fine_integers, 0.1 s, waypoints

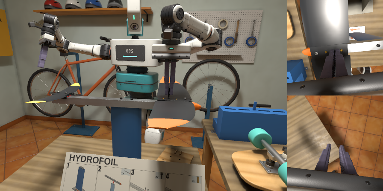R 457 -392 480, 33 -7 -94, -44 -90 -9, 24. L 516 357 429, 1 1 -100, 29 -96 -1, 4. Base. Camera 1127 520 588, -88 -38 -27, -40 92 1
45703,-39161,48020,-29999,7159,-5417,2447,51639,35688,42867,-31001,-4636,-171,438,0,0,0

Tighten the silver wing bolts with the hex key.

45830,-39137,47978,-29960,7057,-5232,2447,51585,35624,42383,-31414,-778,-39,18,3,1,3
